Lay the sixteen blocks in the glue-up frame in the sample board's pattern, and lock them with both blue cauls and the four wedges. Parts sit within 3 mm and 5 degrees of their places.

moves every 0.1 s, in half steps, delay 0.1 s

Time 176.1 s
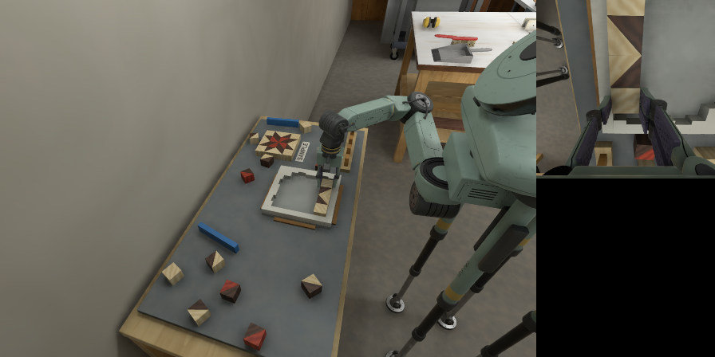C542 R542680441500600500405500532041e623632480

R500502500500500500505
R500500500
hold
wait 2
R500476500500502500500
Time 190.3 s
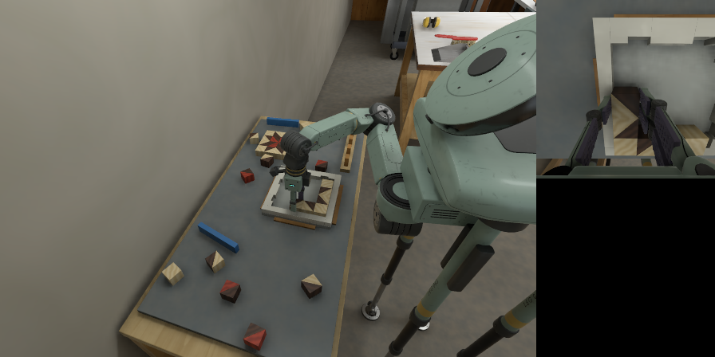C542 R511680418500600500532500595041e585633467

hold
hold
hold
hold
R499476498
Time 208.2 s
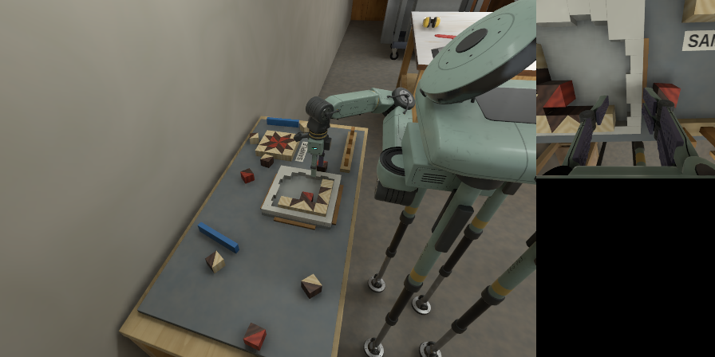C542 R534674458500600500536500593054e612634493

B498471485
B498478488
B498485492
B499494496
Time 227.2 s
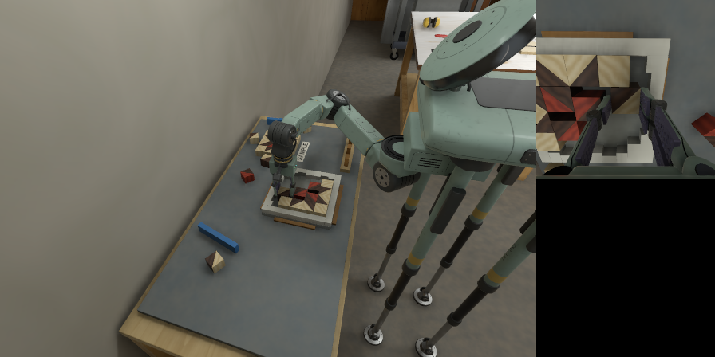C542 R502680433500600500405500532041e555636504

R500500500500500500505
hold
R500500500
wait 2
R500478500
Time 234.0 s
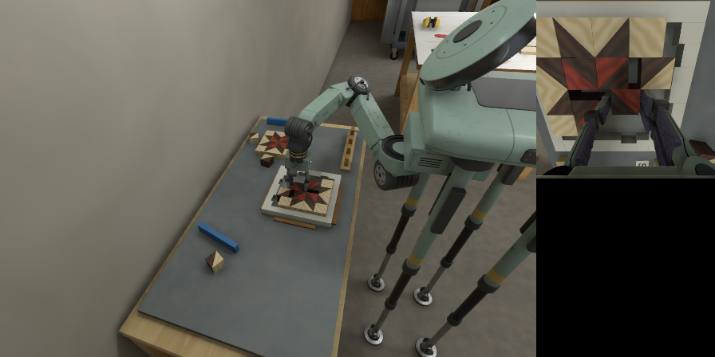C542 R515681439500600500406500533046e574625507

R484450530500504500500
R467464558500506500500
R446482595499510498500
R433494622500514500500
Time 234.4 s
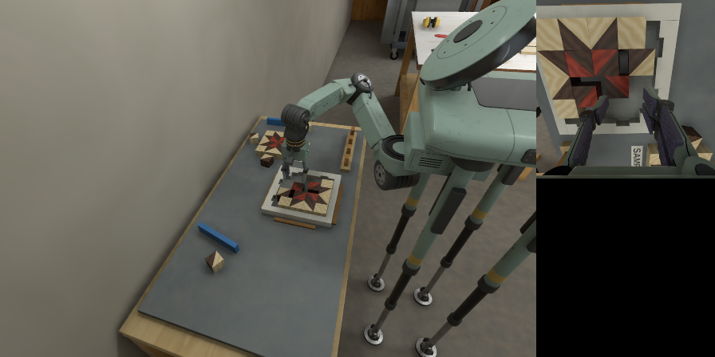C542 R511672445500600500406500535054e576623507

R426502631500516500500
R426506631501516502500
R430522625503516501500
R438536613503514501500
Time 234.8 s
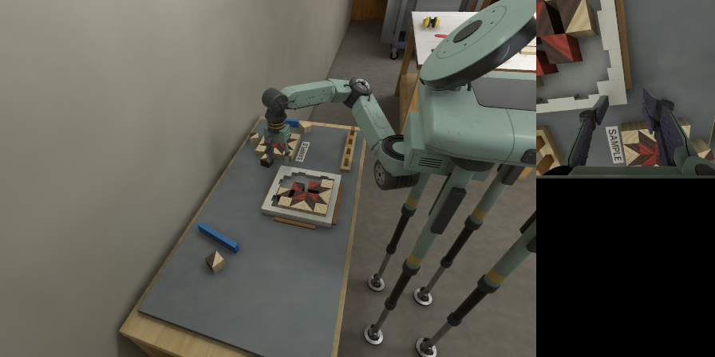C542 R496671472500600499411501545054e577628509

R456536578503510501500
R476526542
R489514515
hold
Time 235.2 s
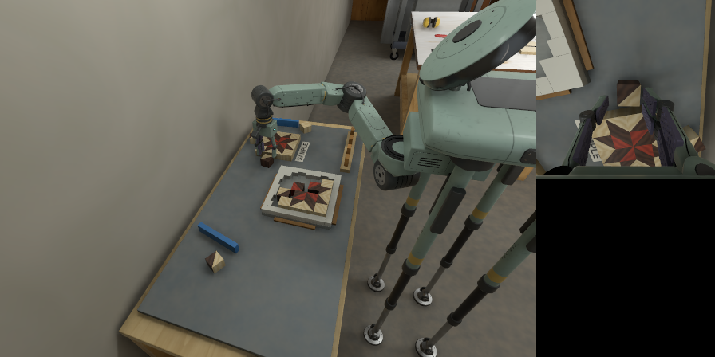C542 R486677488501600499414501551054e573632509

R500502500
hold
R500502500
R500518500
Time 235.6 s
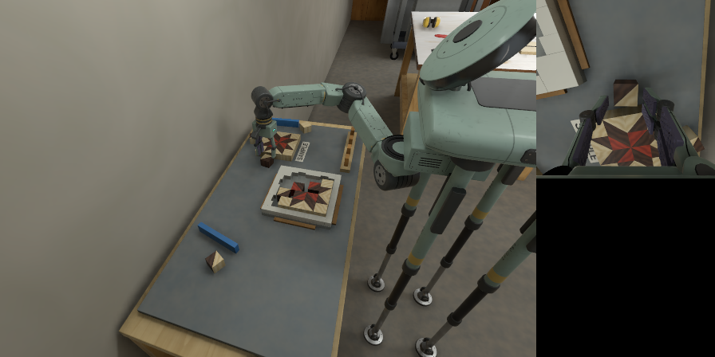C542 R486678490500600500414500551054e573633509

R500534500500502500496
R500534500
R500520500501500502479
hold
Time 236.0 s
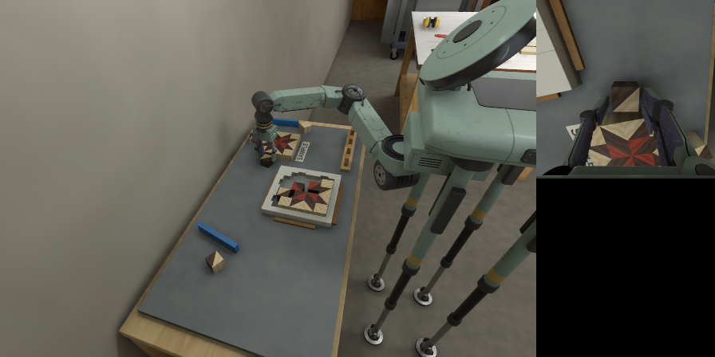C542 R486684490500600500415500552051e573635510

R500500500500500500500
hold
hold
R509476494
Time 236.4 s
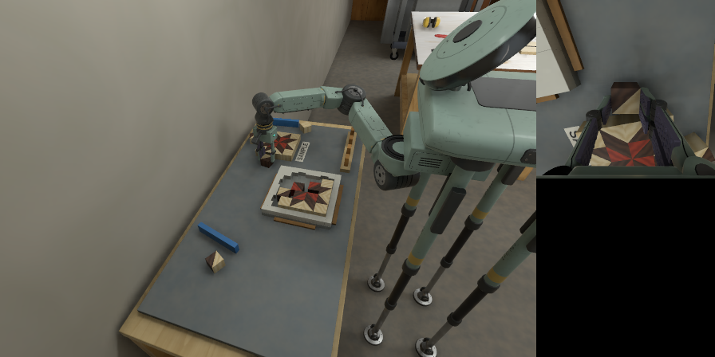C542 R486684490500600500415500552041e573635510

R519452484500498500500
R544426461500494500500
R569418436500490500500
R592438418500486500500
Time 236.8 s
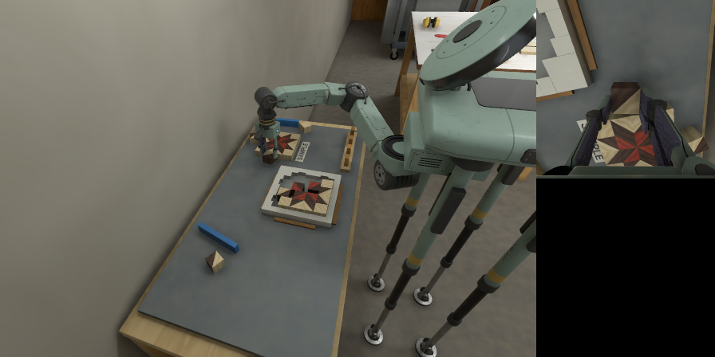C542 R490676486499600500414499550041e576631510

R603470409499484498500
R606492404499486496500
R606500404497486497500
R600508410497486497500
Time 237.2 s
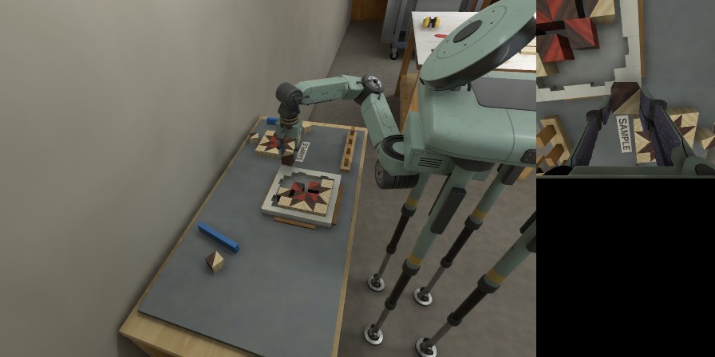C542 R511667467498600501409498541041e589626510

R585512423497488497500e534496499
R555512450499492496500
R530510473
R511504489497498499500
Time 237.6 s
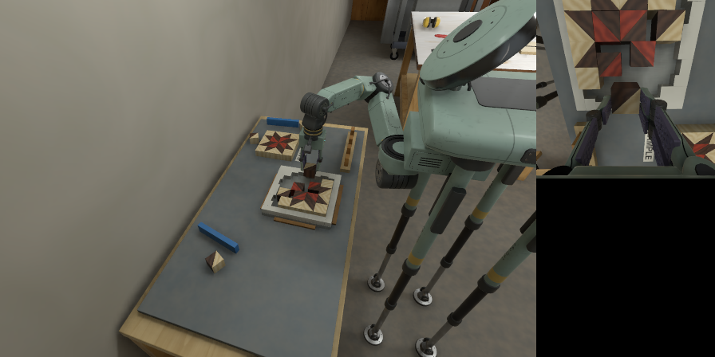C542 R529669452499600501406499533041e596625509

hold
hold
hold
R499524498
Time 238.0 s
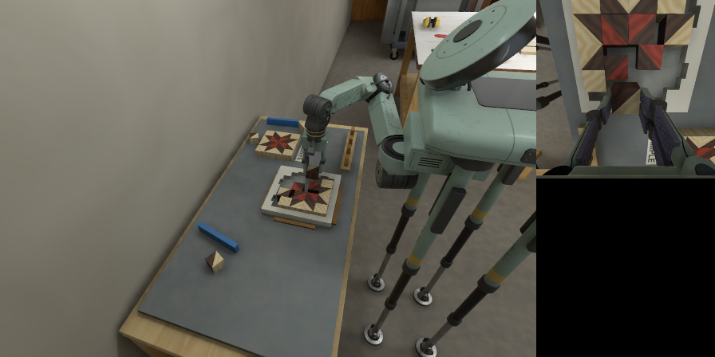C542 R530669451500600500405500533041e597625510

R499544498
R499550498
R499542498
R498528490
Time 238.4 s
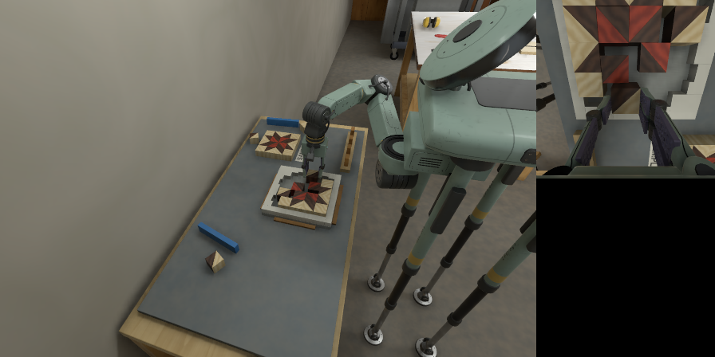C542 R530675450500600500405500533041e596628511

R493512481
R492502480
R495500483
R497500488
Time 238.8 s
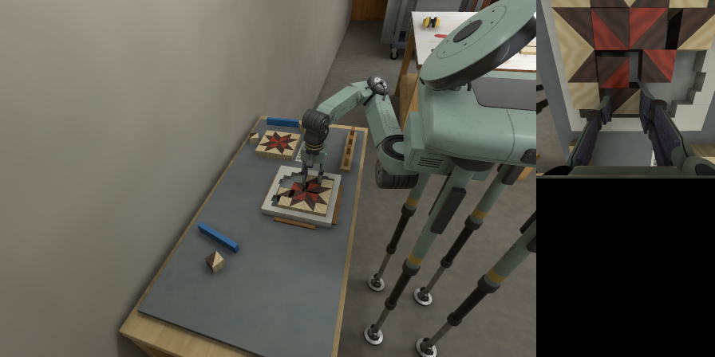C542 R529680448500600500405500533041e593628511

hold
R499502498
R500502500500500500510
R500500500500500500505
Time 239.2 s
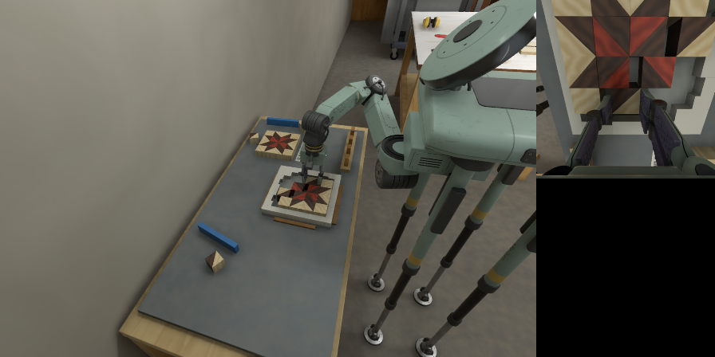C542 R528680446500600500405500533041e591627510

hold
hold
hold
hold
R497478499
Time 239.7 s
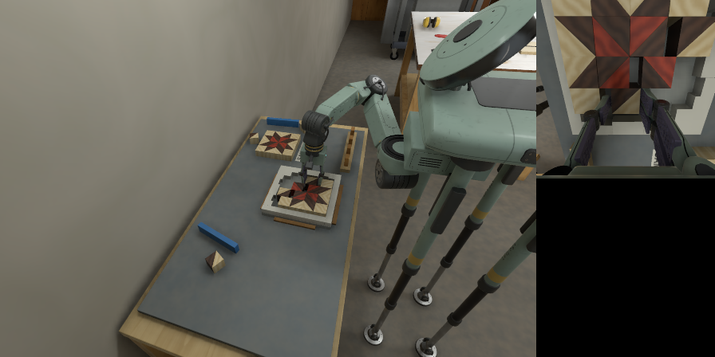C542 R528680446500600500405500533046e591627510

R493456494500498500508
R477460479500492500500
R456478460499484498500
R427492437499474498500e378500480
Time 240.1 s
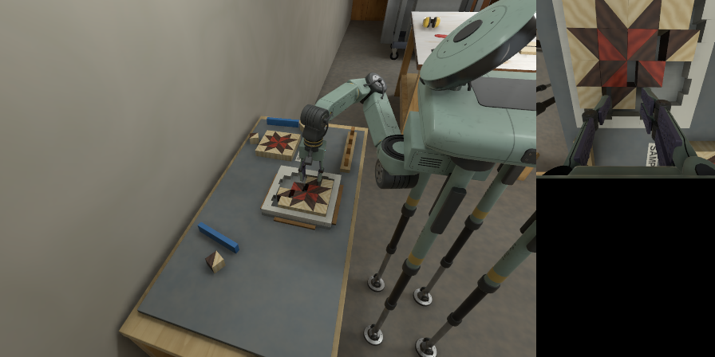C542 R527675445499600500405499532049e588624509

R405496415500466500500e344510466
R395500406501464502500e345504448
R392502403501462502500
R391502401501462502500
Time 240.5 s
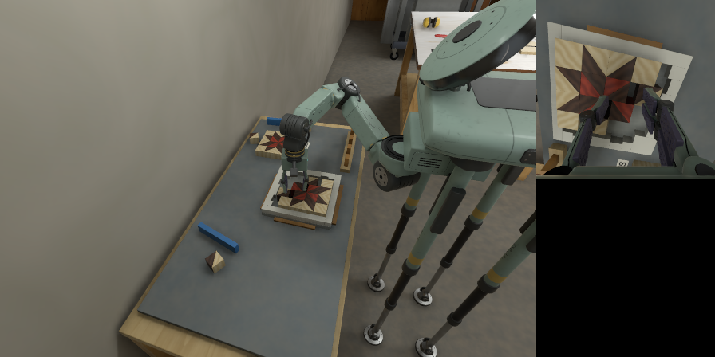C542 R508673428501600500400501509054e559624501

R392500403499464503500
R392500403499462503500
R395502406499462503500
R392502403499462503500
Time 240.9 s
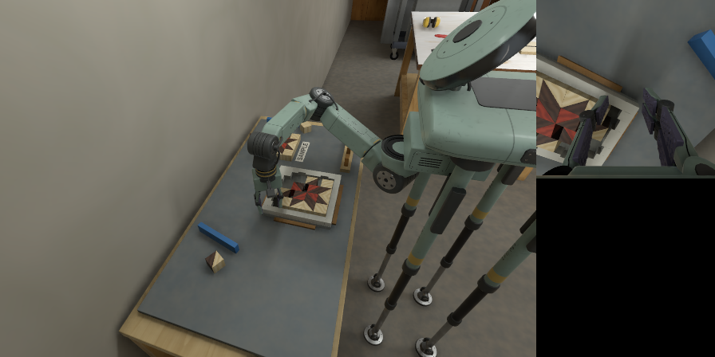C542 R486673407501600500402501481054e533624482

R389502402499462503500
R390510404500462504500
R392518403500462504500
R400522411499466503500e455516372
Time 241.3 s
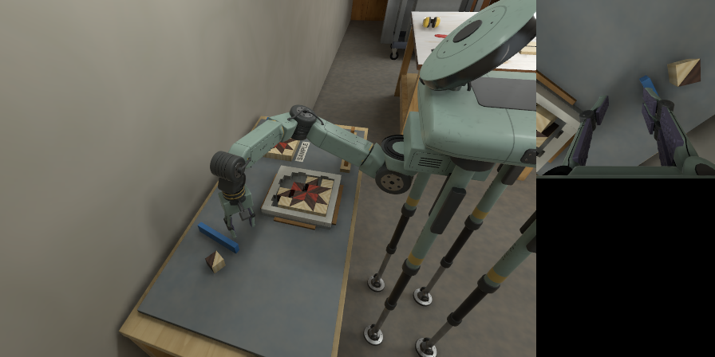C542 R463673386501600500411501455054e516628458

R410522422499470503500
R439516449500478504500
R465514473500488504500
R484506491500496504500
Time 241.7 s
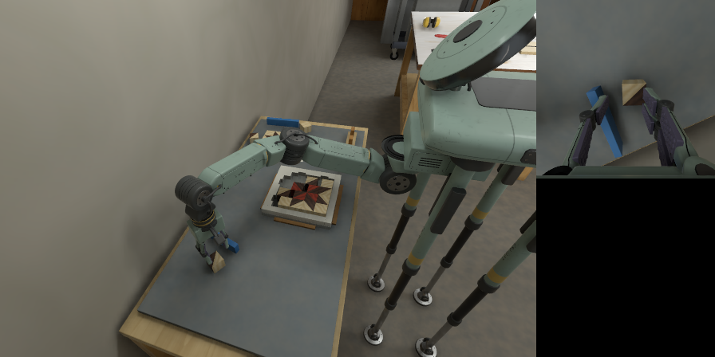C542 R447677371502600500421502438054e508632433

hold
hold
hold
R498518501
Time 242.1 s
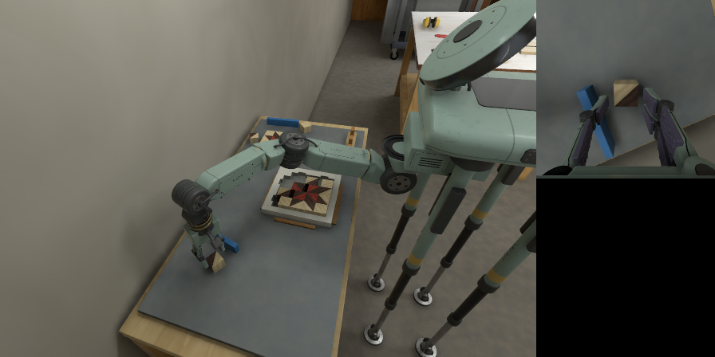C542 R444678369500600500424500436054e508633431

R498534501500500500496
R498536501
R500520500500500500479
R500506500
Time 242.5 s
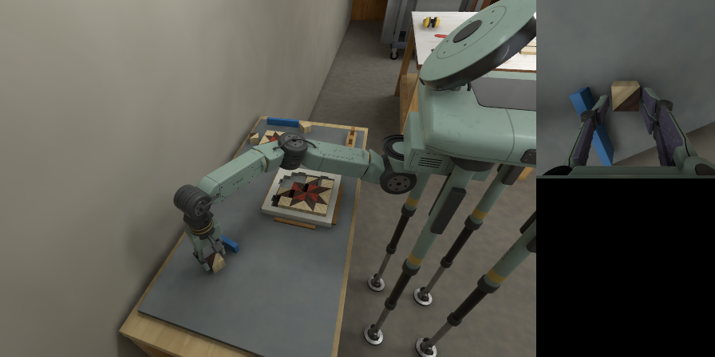C542 R444684369500600500424500436050e507635432

hold
hold
R507472508
R520444522500496500500
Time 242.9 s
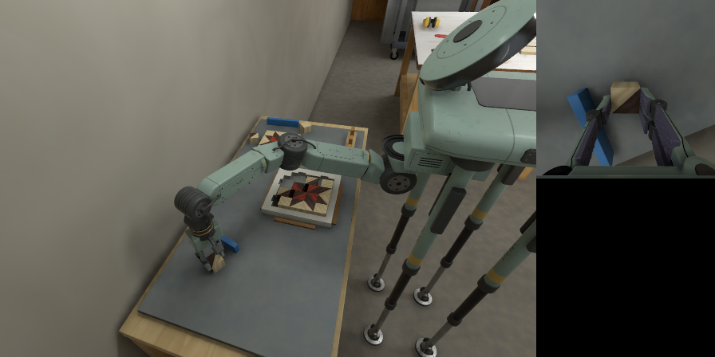C542 R444685369500600500424500436041e507636432

R546418550498490501500
R571416579500486500500
R589440602500482500500
R599476611501480497500
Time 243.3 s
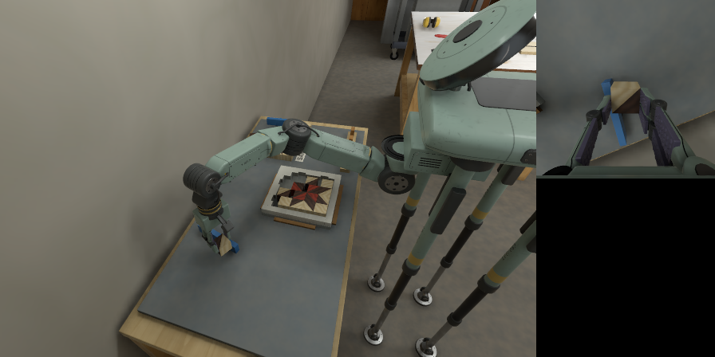C542 R450672376499600500427499432041e512627445

R602496614500478496500
R599500611500478496500
R599500611500480496500
R602500614500480496500
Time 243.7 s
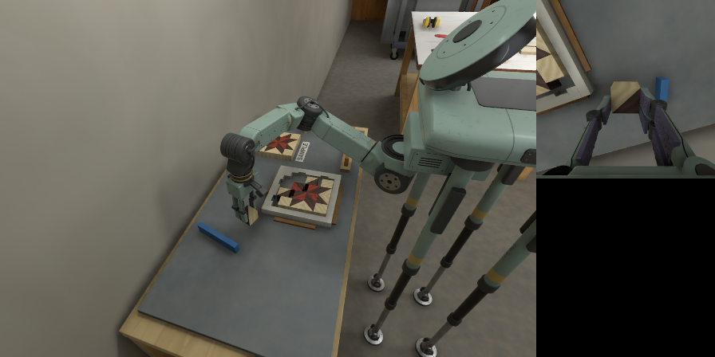C542 R471667399498600500438499422041e526625474

R602500614500478496500
R601502612501478497500
R599504611501480497500e625506581
R601508612501480497500e639506573
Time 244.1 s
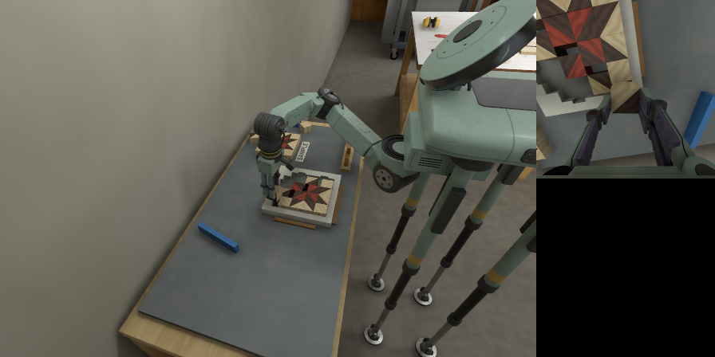C542 R492667423499600499450499413041e547630497

R593508603501480497500e641502555
R583512594501482497500e633508541
R556508564500488496500e593504523
R531504533499494498500e553500509
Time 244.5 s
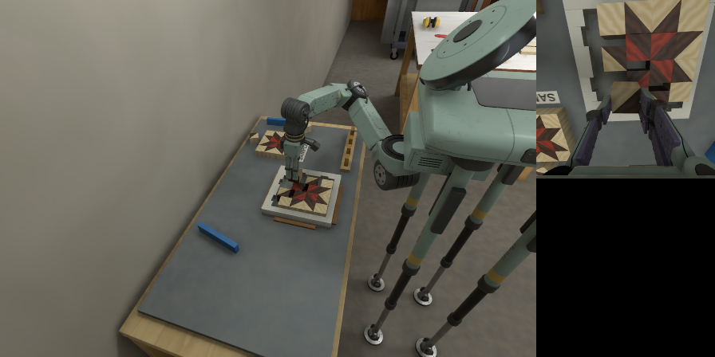C542 R514669448499600500465500406041e577631510

R512502514e522496500
Re508496499
hold
hold
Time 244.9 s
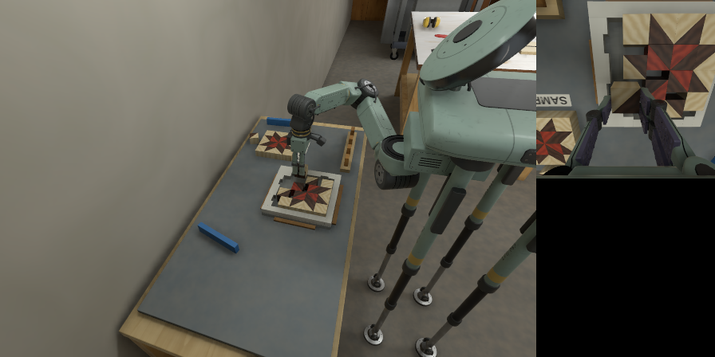C542 R518669453499600500467500406041e584631511

R500522500499498498500
R500544500
R500550500
R504542499
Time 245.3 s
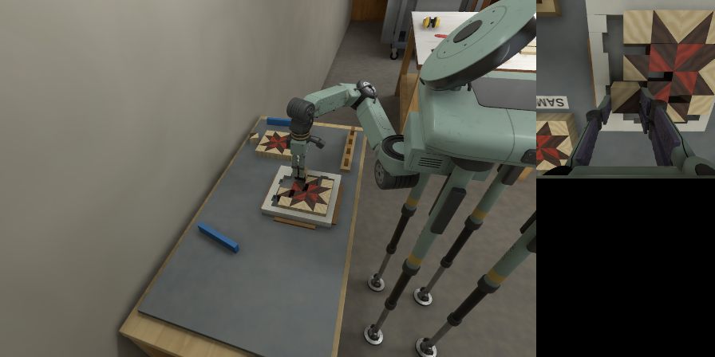C542 R518674453500600500468500405041e584633512

R511526496
R517512495
R519502494
R517502495
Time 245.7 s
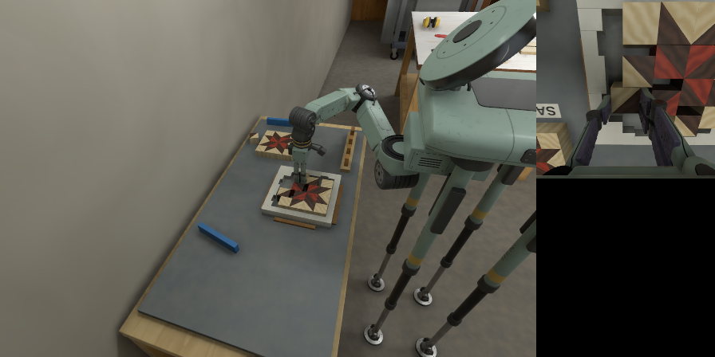C542 R520680452500600500468500405041e585636513

R511502496
R506502498
hold
R502500499500500500510
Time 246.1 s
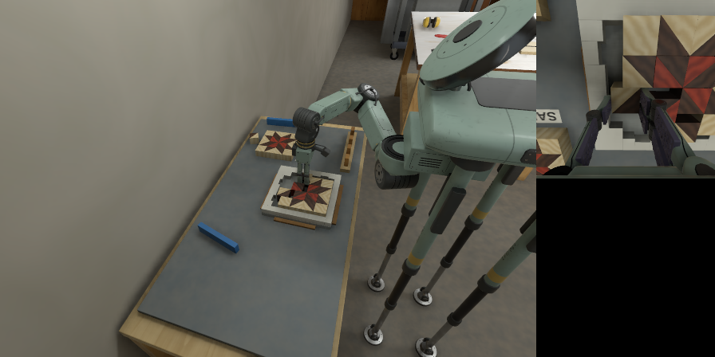C542 R522680451500600500468500405041e586636513

R500500500500500500505
R500500500
hold
hold
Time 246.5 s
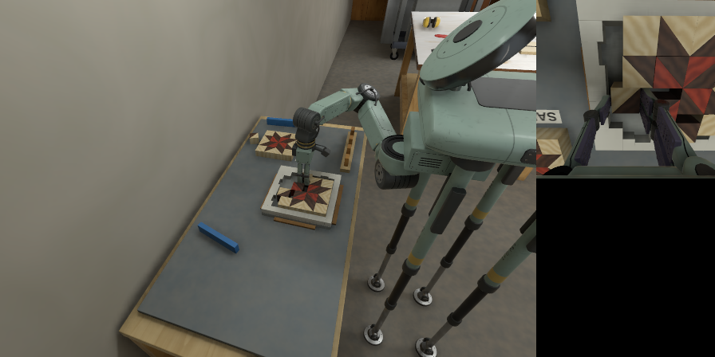C542 R522681451500600500468500405046e587636513

hold
R500476500
R499456503500502500508
R490460517500506500500
R477478535500514500500
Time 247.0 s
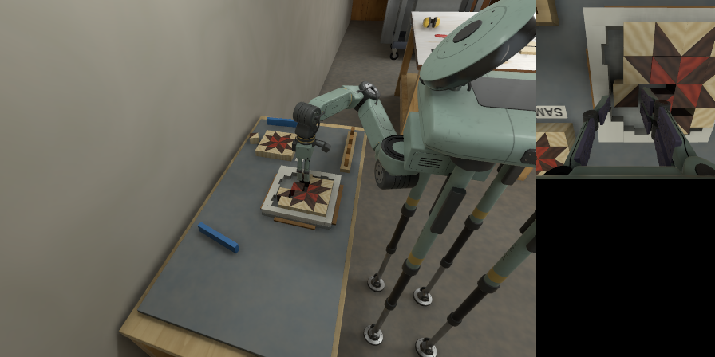C542 R522675452500600500467500406051e587634512

R456490567500528500500e510490498
R437496596500542500500e508492499
R428500615500548500500e497496499
R422502622502550499500e486494497
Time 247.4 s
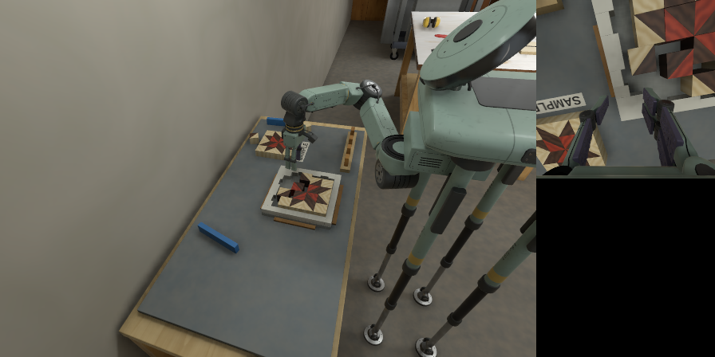C542 R514673465500600499450499413054e588633512

R422502622503550501500
R422500622503552501500
R421500625503552501500
R420504623503552501500
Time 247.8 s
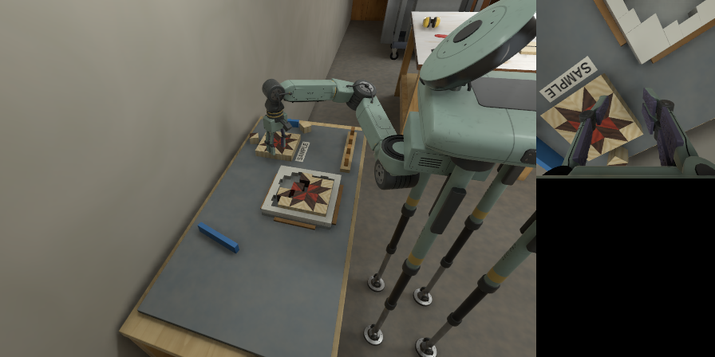C542 R495673494501600499419500442054e582632511

R420510623503552503500
R420516623503552503500
R426522616503548501500
R433524602503542501500
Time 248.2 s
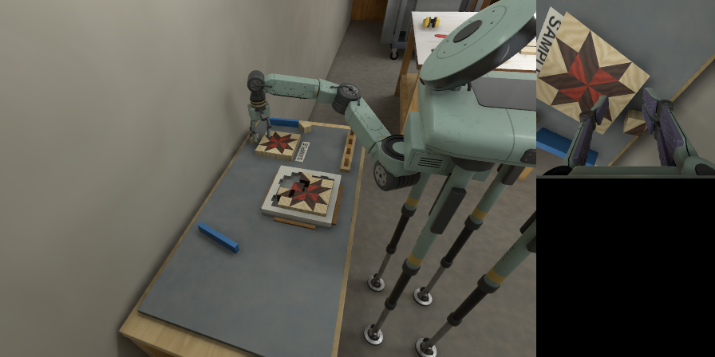C542 R480674516501600498404500471054e568633508

R456518567503528503500
R476510536505516502500
R488504513
R494502502503502501500
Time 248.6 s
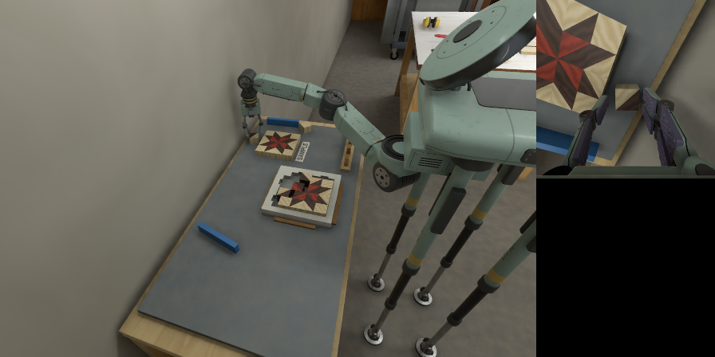C542 R471678532501600498400501493054e554635503

hold
hold
R500518500
R498534501501500502496
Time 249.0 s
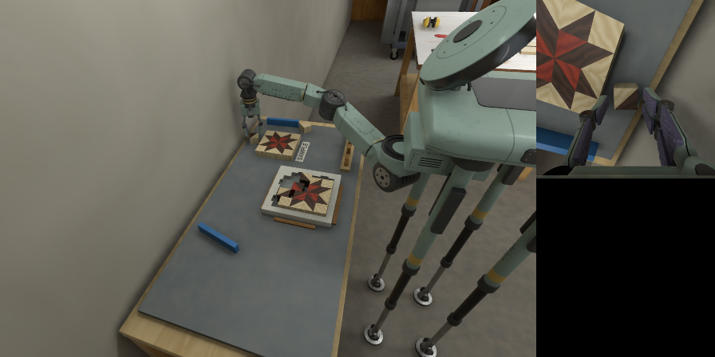C542 R470678532500600500400500494054e553636503

R500536500
R500520500500500500479
hold
hold
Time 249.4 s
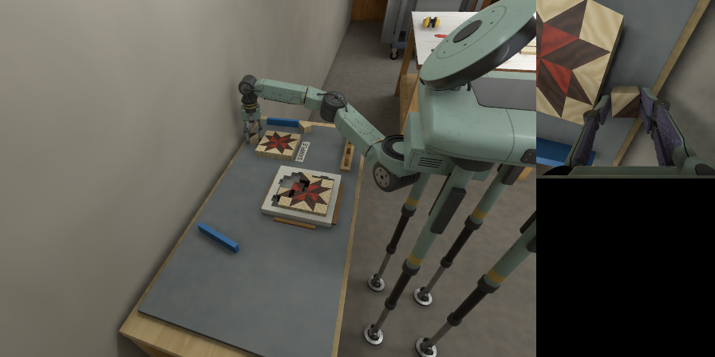C542 R470684532500600500400500494047e555638504

hold
R501476497500502500500
R504450490500508500500
R514424464500524500500
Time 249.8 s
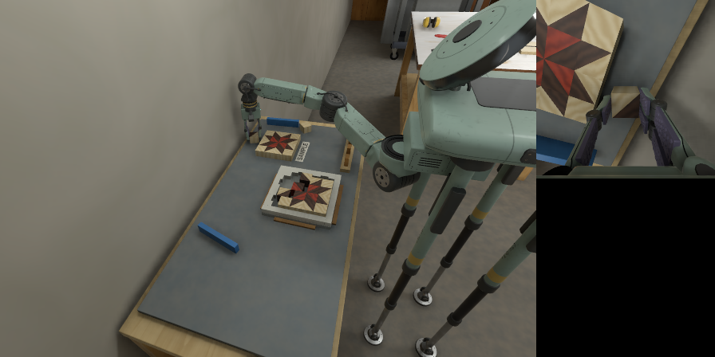C542 R470681532500600500400500495041e555638504

R525418434500542500500
R537438405500560500500
R545468387499572498500
R548490379497578499500
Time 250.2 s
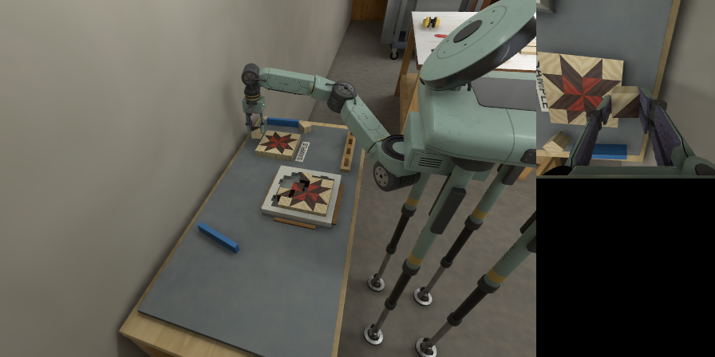C542 R476667516499600501404499530041e562629504

R548498377496582500500
R548500377496582500500
R549502375497582499500e530484501
R549502375497580499500e517504506
